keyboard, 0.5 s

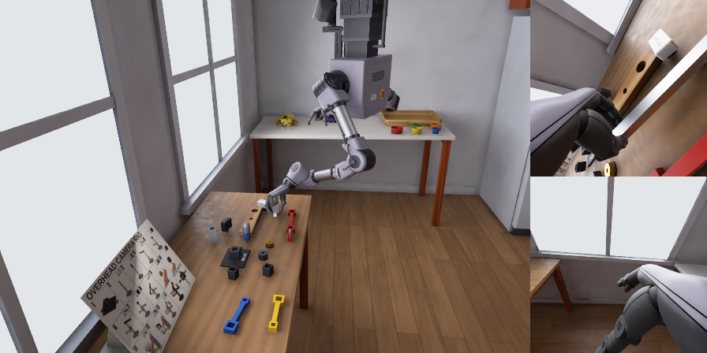R 306 599 2313, -24 88 -41, -86 0 51, 96, tips 15 -12 123, 26 105 124, 5 106 125, -11 40 66, -27 38 60. L 13 819 1542, -7 91 -42, 98 0 -18, 14, tips 15 -36 123, 22 -65 125, 5 -64 124, -12 -43 56, -28 -40 51. Base. Camera 897, -2 38 92, 100 5 0

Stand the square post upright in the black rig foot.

L> d8 r47 w31 i9 l2 x14
